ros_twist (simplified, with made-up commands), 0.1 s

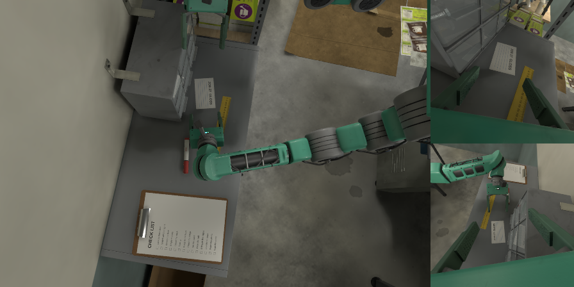R 570 87 1397, -4 72 -69, 91 32 28, 104. L 548 228 1154, 20 -81 -54, -97 -24 0, 91. Base. Camera 470 515 2102, 3 -20 -98, -99 -16 1

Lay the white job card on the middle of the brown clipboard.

right_twist: {linear: {x: 0.000, y: 0.000, z: 0.000}, angular: {x: 0.00, y: 0.00, z: 0.00}}
right_gripper: {position: 0.104}
left_twist: {linear: {x: 0.032, y: -0.163, z: -0.058}, angular: {x: 0.00, y: 0.00, z: 0.00}}
left_gripper: {position: 0.091}
cmd_vel: {linear: {x: 0.000, y: 0.000}, angular: {z: 0.00}}
